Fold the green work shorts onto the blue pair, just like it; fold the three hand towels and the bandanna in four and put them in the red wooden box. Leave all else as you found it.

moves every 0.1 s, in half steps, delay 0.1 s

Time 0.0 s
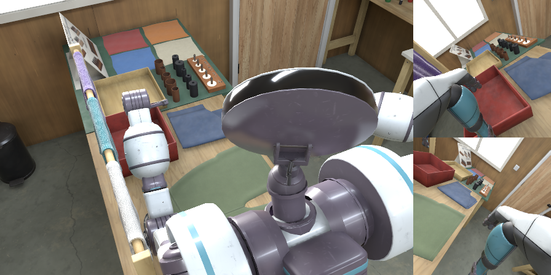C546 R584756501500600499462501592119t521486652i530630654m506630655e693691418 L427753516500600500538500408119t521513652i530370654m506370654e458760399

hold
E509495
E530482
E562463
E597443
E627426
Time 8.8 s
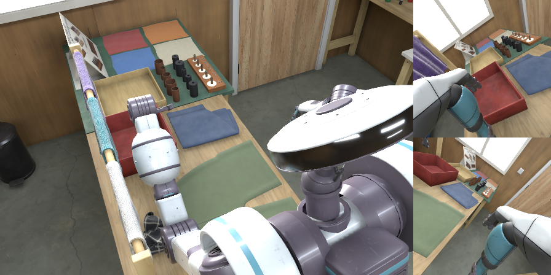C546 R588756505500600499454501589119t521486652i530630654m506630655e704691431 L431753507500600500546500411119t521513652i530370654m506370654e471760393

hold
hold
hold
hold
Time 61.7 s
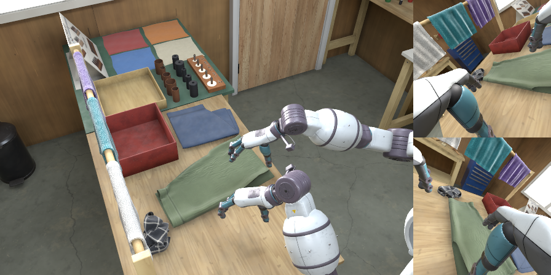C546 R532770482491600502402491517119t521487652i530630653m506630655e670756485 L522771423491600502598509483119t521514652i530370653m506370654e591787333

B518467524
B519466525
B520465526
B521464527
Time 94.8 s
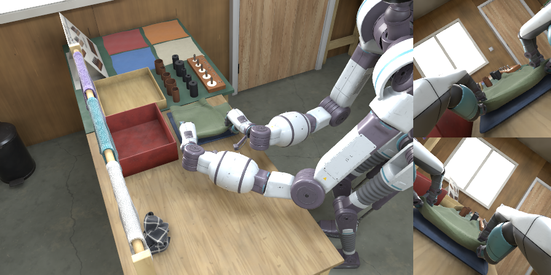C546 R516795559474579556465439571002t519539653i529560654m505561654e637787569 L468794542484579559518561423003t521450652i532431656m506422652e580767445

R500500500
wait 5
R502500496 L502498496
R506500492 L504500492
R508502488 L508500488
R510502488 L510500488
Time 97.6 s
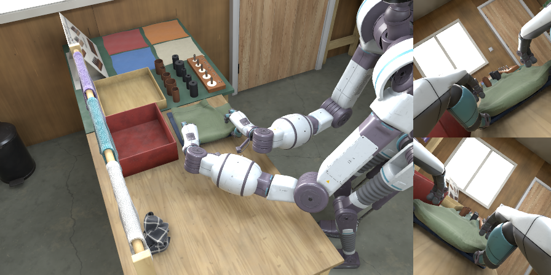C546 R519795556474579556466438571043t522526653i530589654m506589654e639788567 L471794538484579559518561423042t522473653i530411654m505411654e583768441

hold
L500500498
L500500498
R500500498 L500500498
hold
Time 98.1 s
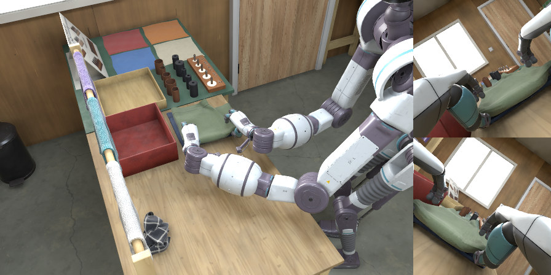C546 R519795555474579556466438571043t522526653i530589654m506589654e639788567 L471794538484579559518561423042t522473653i530411654m505411654e583768441

hold
hold
R507498482498498498500t500497500i500504500m500504500e500500496 L509500480t500504500i500496500m500496500
R515492462t500494500i500507500m500507500e502500484 L517494460498500498500t500507500i500493500m500493500
R520468445494500498500t500494500e493498474 L520470443496500498500
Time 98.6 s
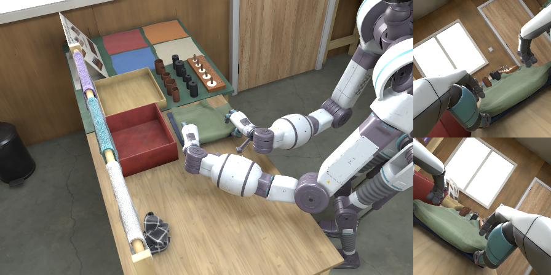C546 R520795553474579555465439571047t521525653i530592655m506591654e639788566 L472794536484579559519561423047t521475653i530408654m505408655e585769438

R516440446492500496500e472492483 L517440448494500498500
R507414464490500496500e452486499 L507416466492500496500e482468442
R496406490492500496500e450486503 L496406490490500494500
R486402512492492496500e462490507 L488400504492492496500
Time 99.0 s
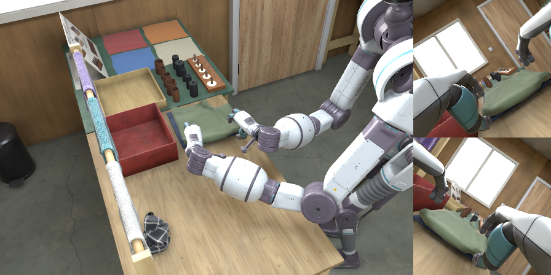C546 R523782544475582551464443574056t521520653i530596655m506596654e632786564 L475781526485582555520557420056t521480653i530404654m505404655e583763427

R481404527494482496500e480494511 L488406508496482498500
R479408539498474498500 L492410508500472498500
R475412551500470500500 L494414506500468498500
R472422563500468502500e480492583 L494426508500466500500
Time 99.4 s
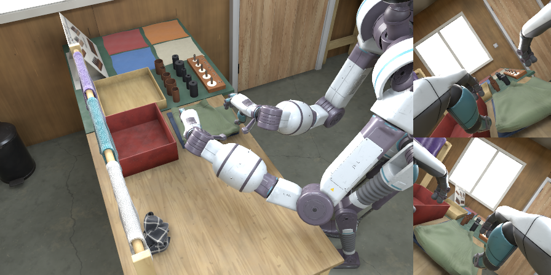C546 R519765548472585545455447572056t521520653i530596655m506596654e629785567 L472764528481584550530554421056t521480653i530404654m505404655e580760423

R468430571498466502500e477486603 L494434512500466500500
R466440579498466500500e483482609 L498444516500466500500
R466444583498468500500e491480602 L500446516500466500500
R466450585498470502500e503482590 L505454518500466500500
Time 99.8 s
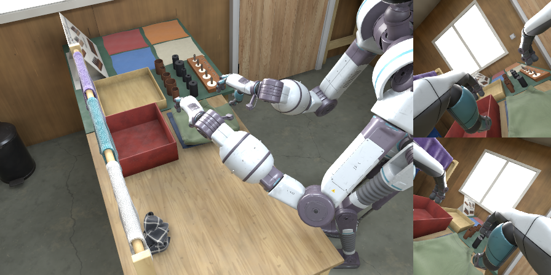C546 R511750563462585536437448558056t521520653i530596655m506596654e624781590 L471749530469585543550553432056t521480653i530404654m505404655e581761424

R466454587500470502500e512484578 L507458520500466500500
R467458591500470502500 L511462526500468500500
R469460593500470504500 L513462530500468502500
R471462593500470504500 L517464534498466504500
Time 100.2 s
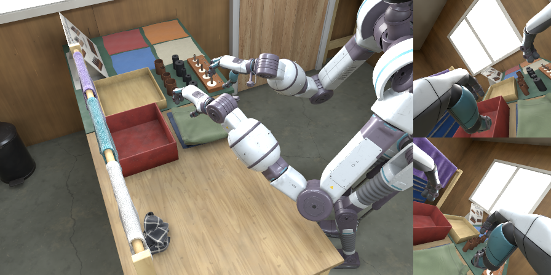C546 R504740580455585527427447543056t521520653i530596655m506596654e626777607 L472740534460585536564553445056t521480653i530404654m505404655e583767436

R473462595500470504500e521460611 L523464539498466504500
R473458595500468504500e523450615 L529460547500466504500e511524598
R475456595500468504500e527444615 L534458555500466502500e494506576
R479452591500468504500e529438611 L540452565500466502500e467482553
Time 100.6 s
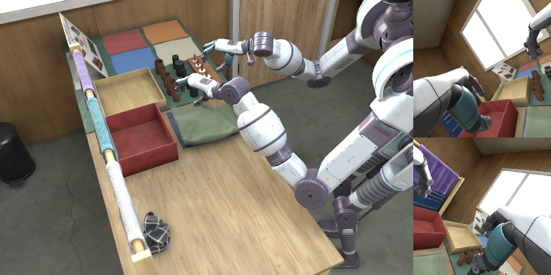C546 R499733596449584519421446529056t521520653i530596655m506596654e628771623 L475734540452584527573555460056t521480653i530404654m505404655e585771450

R482452585500468504500 L544450569498466502500e445464538
R488454572500472504500 L544450569498468504500e435454536
R494456558498476504500 L540454563498474502500e435450534
R497468540498482502500 L531466549500480500500e443452526
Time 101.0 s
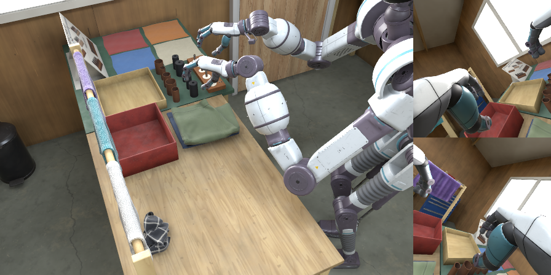C546 R495722613444582507418443509056t521520653i530596655m506596654e634755648 L484722554445582514580557480056t521480653i530404654m505404655e573763460

R497476526500488500500 L523476533500488500500e452458515
R498490512500494500500 L512488516500494500500e470476505
R498498504 Le488490502
hold
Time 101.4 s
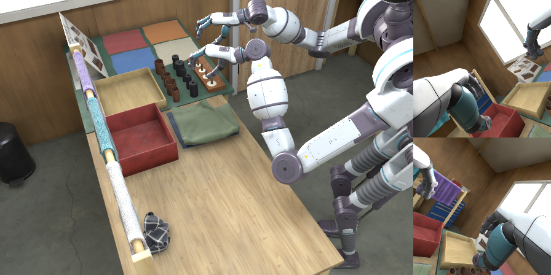C546 R494718618443582503418443503056t521520653i530596655m506596654e636751652 L488718560443582510581557487056t521480653i530404654m505404655e566758462

hold
L500502502
hold
hold
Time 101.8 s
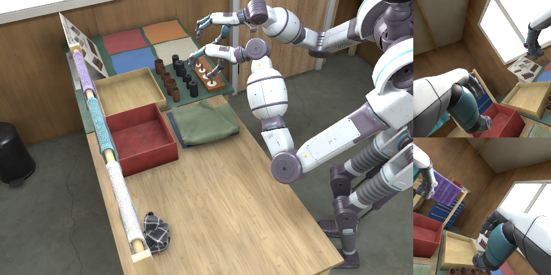C546 R494718618443582503418443503056t521520653i530596655m506596654e636751652 L488718560444582510581557486056t521480653i530404654m505404655e566758462

L498500500
hold
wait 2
B501499502
B505495507
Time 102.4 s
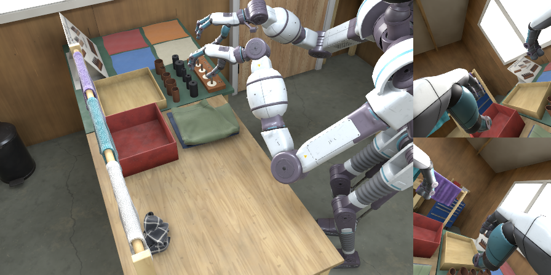C546 R494718618443582503418443503056t521520653i530596655m506596654e635751652 L488718560444582510581557486056t521480653i530404654m505404655e566758462

B511489516
B517483525
L494506506 B523478533
B528474539
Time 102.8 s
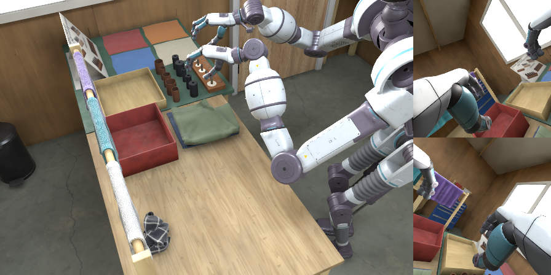C546 R488717614443582501418443500056t521520653i530596655m506596654e627751655 L484717557443582508581558489056t521480653i530404654m505404655e565758462

B532470545
B535467550
B538465554
B540463556
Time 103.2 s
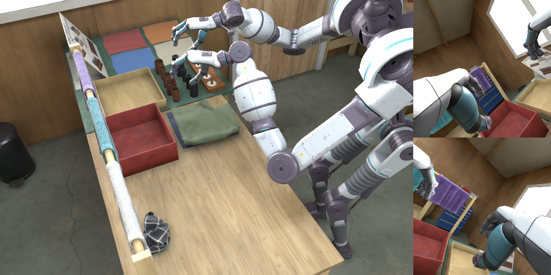C546 R466718605443582494418443490056t521520653i530596655m506596654e600751662 L469718547443582501582557499056t521480653i530404654m505404655e562758463

B540463557
B540464556
B538466554
B535467550
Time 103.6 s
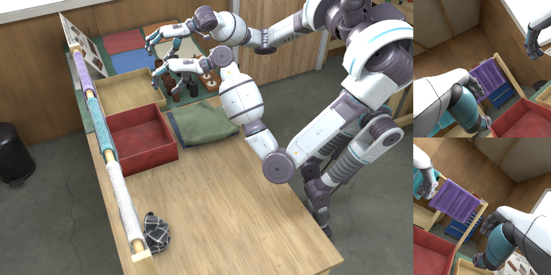C546 R436718586446582484421443476056t521520653i530596655m506596654e554751665 L450718530444582491581557514056t521480653i530404654m505404655e556758463

B531470545
B527474539
B523479532
B517484525
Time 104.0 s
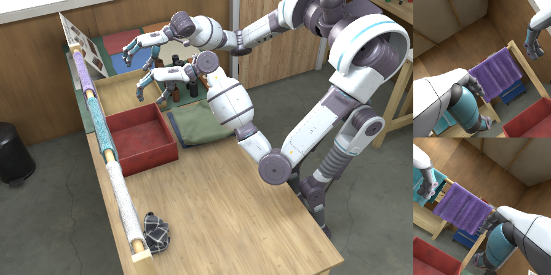C546 R418718570448582477425443466056t521520653i530596655m506596654e527751663 L438718516445582484579557524056t521480653i530404654m505404655e552758463

B511489516
B505495508
hold
hold
